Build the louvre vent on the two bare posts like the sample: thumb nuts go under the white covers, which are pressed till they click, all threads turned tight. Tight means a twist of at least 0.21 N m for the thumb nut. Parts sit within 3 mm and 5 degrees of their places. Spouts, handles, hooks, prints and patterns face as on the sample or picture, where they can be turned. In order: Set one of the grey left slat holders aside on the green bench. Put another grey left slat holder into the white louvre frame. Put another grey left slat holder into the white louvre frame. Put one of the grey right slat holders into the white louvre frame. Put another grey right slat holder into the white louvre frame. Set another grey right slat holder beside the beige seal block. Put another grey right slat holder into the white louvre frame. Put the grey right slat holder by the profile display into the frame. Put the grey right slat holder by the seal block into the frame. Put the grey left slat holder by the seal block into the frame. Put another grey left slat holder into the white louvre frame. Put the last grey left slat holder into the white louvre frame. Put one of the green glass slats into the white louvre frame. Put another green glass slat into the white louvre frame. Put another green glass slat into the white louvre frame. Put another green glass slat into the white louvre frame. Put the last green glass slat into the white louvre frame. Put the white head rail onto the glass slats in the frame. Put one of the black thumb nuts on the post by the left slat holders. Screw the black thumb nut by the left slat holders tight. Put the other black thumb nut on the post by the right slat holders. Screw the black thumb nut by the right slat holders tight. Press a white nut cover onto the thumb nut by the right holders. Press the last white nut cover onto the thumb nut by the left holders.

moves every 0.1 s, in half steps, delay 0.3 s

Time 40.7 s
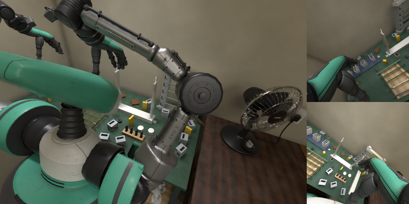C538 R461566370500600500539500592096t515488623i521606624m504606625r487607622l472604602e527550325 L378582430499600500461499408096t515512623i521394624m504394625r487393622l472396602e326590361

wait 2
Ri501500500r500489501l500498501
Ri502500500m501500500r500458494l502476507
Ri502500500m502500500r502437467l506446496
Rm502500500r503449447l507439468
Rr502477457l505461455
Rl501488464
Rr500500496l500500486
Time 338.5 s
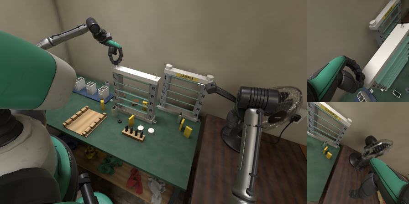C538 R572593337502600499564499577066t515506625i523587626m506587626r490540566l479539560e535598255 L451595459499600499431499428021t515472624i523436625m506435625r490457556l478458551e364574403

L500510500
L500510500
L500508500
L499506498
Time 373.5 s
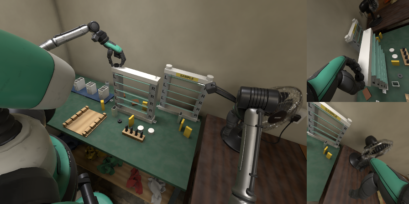C538 R572593337502600499564499577066t515506625i523587626m506587626r490540566l479539560e535597255 L452600459500600501403500475032t517476624i524430625m506430625r490458557l478459552e367575405

L500500500498398501500r500500502l500500502
L500500500498398501500r500500502
Re501500502 L500502500499396503500r500500502l501500502e551450522
L500502500499396503500r500500502
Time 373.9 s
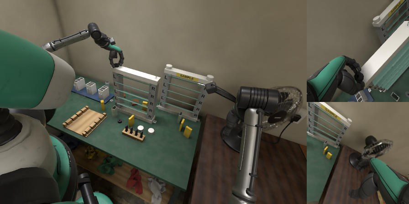C538 R572593337502600499564499577066t515506625i523587626m506587626r490540566l479539560e535597255 L452600459500600500446500416033t515477624i524429625m506429625r490459562l478461557e364578403

L499498503499396503500r500500502
L500502500497398503500l500500501e585440516
L500500500497396503500
L498500501498398501500
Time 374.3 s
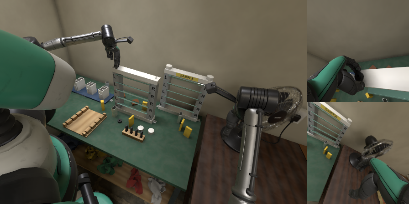C538 R572593337502600499564499577066t515506625i523587626m506587626r490540566l479539560e535598255 L452600459501600501518501402034t515477624i523429625m506429625r490459564l479461559e373570407

L500502500498410501500e580458499
L500500500498428501500e569450490
L497498499500456500500
hold
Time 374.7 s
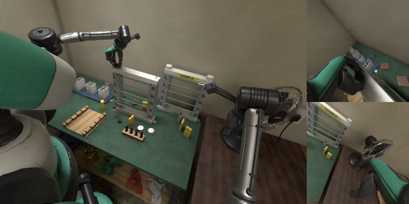C538 R572593337502600499564499577066t515506625i523587626m506587626r490540566l479539560e535598255 L452600459501600501580500440034t515477624i523429625m506429625r490459565l479461559e391560410

hold
hold
hold
hold
